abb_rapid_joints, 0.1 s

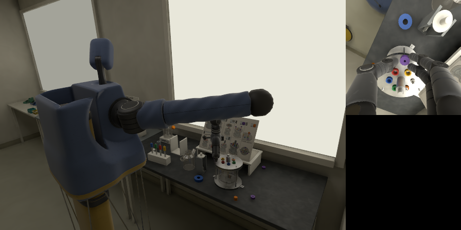R joints 102 54 -115 123 -74 -2 120, 616 -310 191, 0 0 -100, 80 60 0, 24, tips 0 -24 176, 15 23 179, -15 22 178. Torso joints 810. Base. Camera -448 -1109 954, 63 71 -33, 73 -68 -6
MoveAbsJ [102.2,53.7,-115.0,122.7,-73.6,-2.4,120.1], vmax, fine, tool0;
g_MoveTo 24.0;
Set_thumb [0.0,-23.6,176.1];
Set_index [15.2,23.5,178.8];
Set_middle [-15.2,22.4,178.4];
Set_torso [809.5];
Set_base [0.0,0.0,0.0];

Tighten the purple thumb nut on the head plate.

MoveAbsJ [103.2,53.6,-116.3,122.6,-72.9,-2.0,96.5], vmax, fine, tool0;
Set_thumb [0.0,-23.7,176.1];
Set_index [15.2,23.2,178.7];
Set_middle [-15.2,23.3,178.4];
Set_torso [808.6];
Set_base [-0.1,0.1,0.0];
